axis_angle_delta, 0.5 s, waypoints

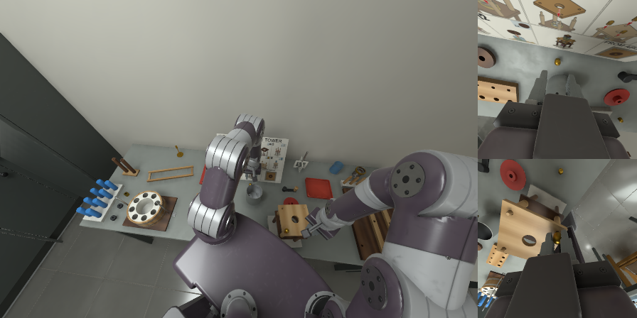R 297 -87 272, 0 0 -100, -22 -98 0, 17. L 417 289 110, 0 0 -100, 53 -85 0, 39. Base. Head 39 54. Camera -1 47 965, 45 36 -81, 63 -78 0

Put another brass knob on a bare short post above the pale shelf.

right position: -0.1 0.0 -1.2; gripper: 0.0
left position: 0.0 0.0 0.0
base: 0.0 0.0 0.0
head: -0.1 0.0
